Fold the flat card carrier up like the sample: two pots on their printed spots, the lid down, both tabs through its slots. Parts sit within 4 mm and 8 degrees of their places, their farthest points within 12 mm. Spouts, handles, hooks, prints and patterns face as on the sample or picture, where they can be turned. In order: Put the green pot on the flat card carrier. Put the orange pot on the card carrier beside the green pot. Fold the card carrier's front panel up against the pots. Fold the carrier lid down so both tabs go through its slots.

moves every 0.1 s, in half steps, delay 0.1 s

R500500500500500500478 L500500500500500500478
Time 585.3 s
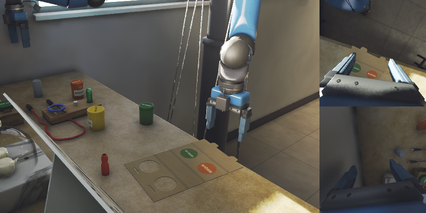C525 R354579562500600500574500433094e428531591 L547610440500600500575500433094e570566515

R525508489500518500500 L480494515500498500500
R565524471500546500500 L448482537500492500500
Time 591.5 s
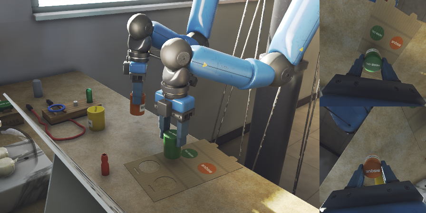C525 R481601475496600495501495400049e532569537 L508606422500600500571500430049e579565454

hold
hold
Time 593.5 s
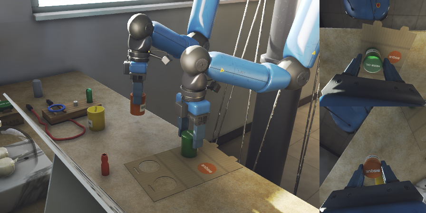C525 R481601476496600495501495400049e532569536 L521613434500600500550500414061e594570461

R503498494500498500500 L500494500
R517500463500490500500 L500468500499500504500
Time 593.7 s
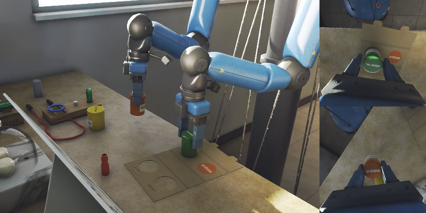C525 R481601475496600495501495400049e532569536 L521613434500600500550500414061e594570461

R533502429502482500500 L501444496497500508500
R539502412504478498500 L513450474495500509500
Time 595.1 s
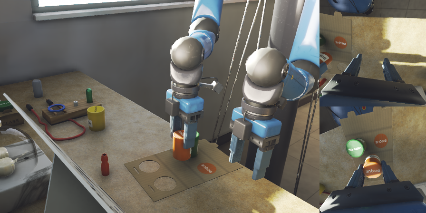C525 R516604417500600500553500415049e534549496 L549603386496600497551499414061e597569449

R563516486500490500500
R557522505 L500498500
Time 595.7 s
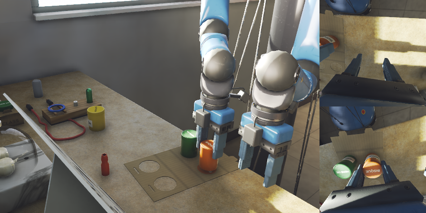C525 R532610416499600500558500419049e541550495 L552602382497600496551498414061e597568446

hold
hold
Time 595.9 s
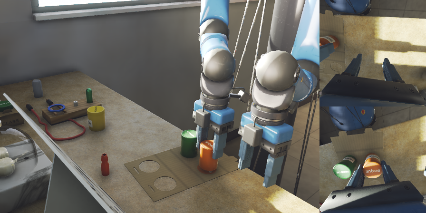C525 R532610416500600500558500419049e541550495 L552602382497600496551498414061e597568446

R496504502
R495510505500502500500
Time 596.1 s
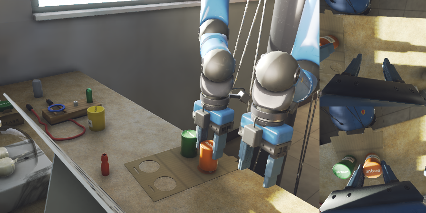C525 R532610416500600500558500419049e541550495 L552603382497600496551498414061e597568446

R495512505
R498512502500502500512
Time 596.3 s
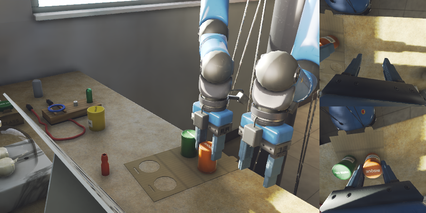C525 R531612416500600500558500418049e541550496 L552602382497600496551498414061e597568446

hold
hold
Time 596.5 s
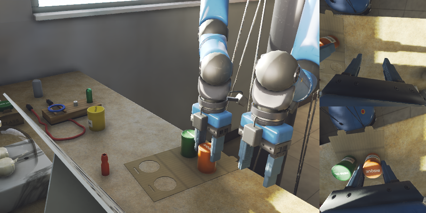C525 R531612417500600500557500418049e541550496 L552602382497600496551498414061e597568446

hold
R500502500
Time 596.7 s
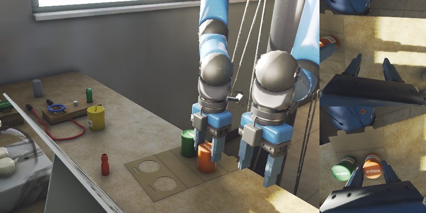C525 R531613417500600500557500418060e541550496 L552602382497600496551498414061e597568446

hold
R500494500
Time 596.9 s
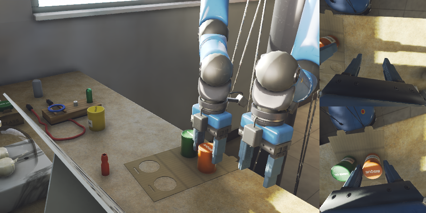C525 R531613417500600500557500418061e541550496 L552603382497600496551498414061e597568446

R500468502
R501444508500504498460
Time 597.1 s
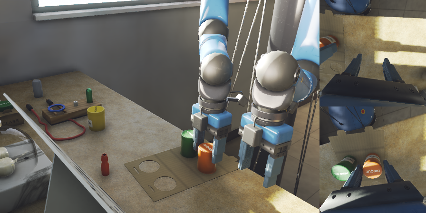C525 R531612417500600500557500418061e541550496 L552602382497600496551498414061e597568446

R506456529497528492460
R509482553496556486460 L497500504
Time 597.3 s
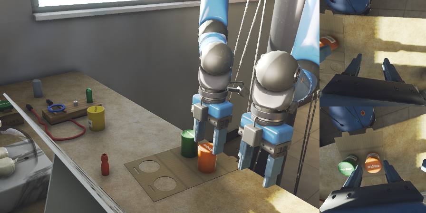C525 R531605418501600499554499416061e541551496 L552602382497600496551498414061e597568446

R511500569496570484500 L484500528
R512506575494574483500 L467500557498500502500
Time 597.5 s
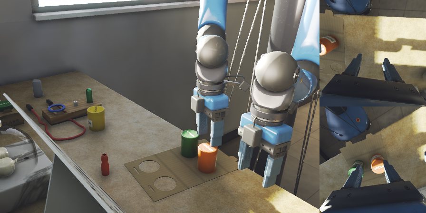C525 R532604424506600497532495405053e541556503 L551603382497600496552498414061e597568446

R512508575491576481472 L460500568498502502500
R513508573487574479500 L460500568
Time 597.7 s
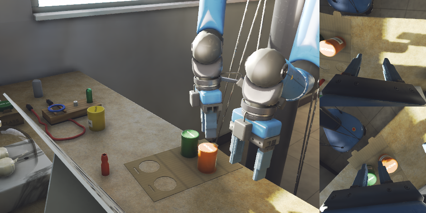C525 R533605432511599491503491400024e541561512 L547603389496600496551498414061e597569449

R512508565473566475500 L462502567500500502500
R511506557456558473500 L462502565
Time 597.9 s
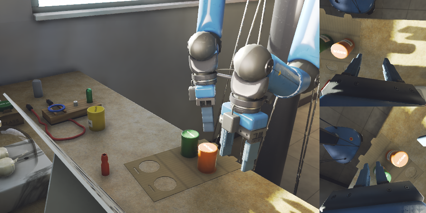C525 R535606440515597481475485404021e542566524 L543603397496600495551498414061e598570453

R509502555450554474500 L462502565
R509500553448554474500 L462500567502500502500
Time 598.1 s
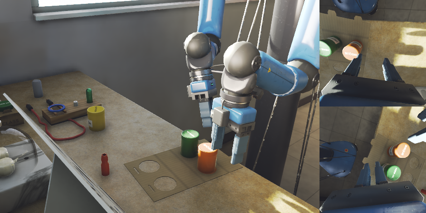C525 R536606446518590461454472416018e544571540 L539603404496600495551498414061e599570456

R506504548448554474500 L462500567
R503512538451548476500 L462502565502502502500
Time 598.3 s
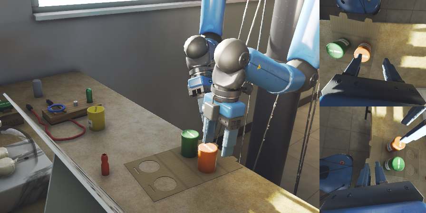C525 R537606452516579441435463434018e549572558 L534603411495600496551499414061e599571457

R501528520464526485500 L462502565
R501544504475504495500 L464502561504500501500
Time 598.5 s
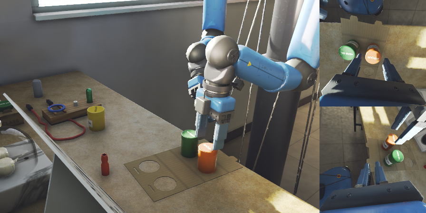C525 R537608456512566426422460452018e554570573 L530603419495600496551499414061e598571459

R501556490480494501500 L476502535
R500556484484492502500 L491502509502500500500
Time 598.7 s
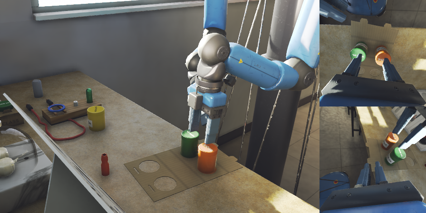C525 R538613456513559421422456455018e556569577 L527603425494600497551500414061e598571460

R498534488490496501500
hold
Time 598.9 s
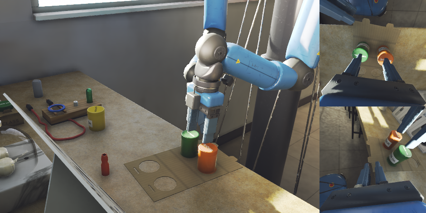C525 R537619454514555418424453455018e556569576 L526604425495600497551500414061e597571460

R502500502
hold
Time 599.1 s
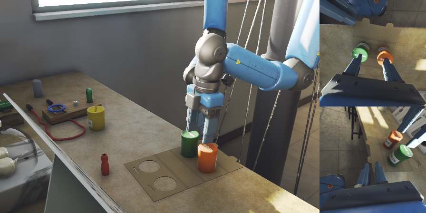C525 R537619454514554417424453456018e556569575 L526604425495600498551501414061e597571460

hold
hold
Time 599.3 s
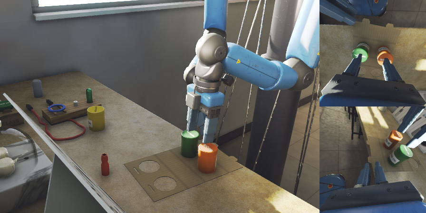C525 R537619454514554417424453456018e556569575 L526604425495600498551501414061e597571460

R500506498492500513500 L500508498501500496500
R500510498483500526500 L500518500503500494500
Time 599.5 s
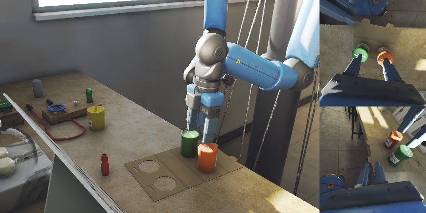C525 R537619454514554417424451456018e556569575 L526604425495600498551501414061e597571460

R500510500482500531500 L500518502503500494500
R498510500484500530500 L500514502503500496500
